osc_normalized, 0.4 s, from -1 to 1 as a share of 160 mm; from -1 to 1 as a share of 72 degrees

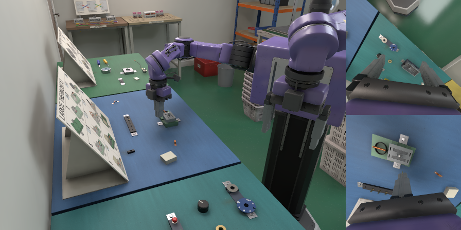R 406 -419 916, 1 0 -100, 5 100 0, 0. L 540 101 1099, 0 0 -100, 0 100 0, 94. Camera 1083 216 1426, -67 -56 -49, -63 77 -2

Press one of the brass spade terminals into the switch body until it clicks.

[-0.149, 0.089, -0.036, 0.001, 0.001, -0.213, 1.00, 0.000, 0.000, 0.000, 0.000, 0.000, 0.000, -1.00]
